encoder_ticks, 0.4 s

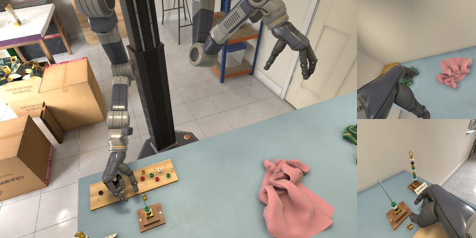R joints 44 -7 -20 90 -14 -31 71, 490 -367 873, 65 19 -74, 29 -96 0, 13, tips 15 27 125, 15 67 126, 6 44 74, -10 40 66, -21 39 59. L joints -31 41 34 107 -29 -97 1, 536 200 1121, 8 -4 -100, -94 -34 -6, 96, tips 15 12 123, 21 -106 124, 4 -106 125, -13 -107 122, -28 -104 102. Torso joints 702. Base. Camera 863 -360 1485, -64 33 -69, 52 85 -8
2552,1973,1820,3076,1889,1698,2858,13,15,27,125,15,67,126,6,44,74,-10,40,66,-21,39,59,1696,2517,2433,3263,1719,943,2064,96,15,12,123,21,-106,124,4,-106,125,-13,-107,122,-28,-104,102,702,0,0,2048

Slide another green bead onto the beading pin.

2538,1853,2005,3132,2176,1766,2524,13,15,27,125,15,67,126,6,44,74,-10,40,65,-21,39,59,1696,2518,2433,3262,1719,944,2065,96,15,12,123,21,-106,124,4,-106,125,-13,-107,122,-28,-104,102,702,0,0,2048
